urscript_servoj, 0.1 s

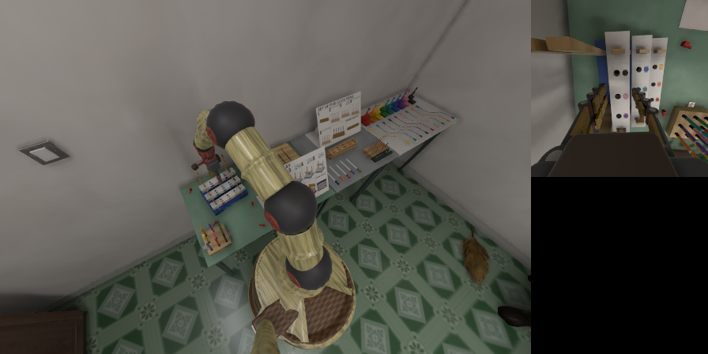R joints -4 28 30 80 0 41 91, 658 44 138, 0 0 -100, -100 -6 0, 52. Torso joints 249. Camera 39 151 969, 46 -33 -82, -58 -82 0
servoj([-0.0699, 0.4925, 0.5189, 1.4044, -0.0052, 0.7192, 1.5823])
rq_move(154)
set_torso([0.249])

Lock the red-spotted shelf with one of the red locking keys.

servoj([-0.0698, 0.4921, 0.5202, 1.4058, -0.0054, 0.7172, 1.5824])
